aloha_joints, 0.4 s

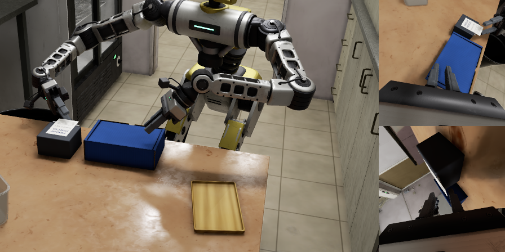R joints 31 61 -41 77 -34 54 14, 517 -279 734, 44 86 -27, -37 -10 -92, 33. L joints 71 39 -75 104 -110 52 9, 515 27 785, 40 -58 -71, -82 -57 0, 16. Torso joints 226. Base. Camera 1663 689 1518, -80 -37 -48, -45 89 6
[1.242, 0.677, -1.305, 1.820, -1.922, 0.908, 0.165, 0.15, 0.548, 1.059, -0.724, 1.350, -0.598, 0.946, 0.239, 0.30, 0.226, 0.000, 0.000, 0.000]

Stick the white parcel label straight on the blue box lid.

[1.241, 0.678, -1.305, 1.820, -1.922, 0.907, 0.164, 0.15, 0.568, 1.040, -0.733, 1.327, -0.612, 0.950, 0.247, 0.30, 0.226, 0.000, 0.000, 0.000]
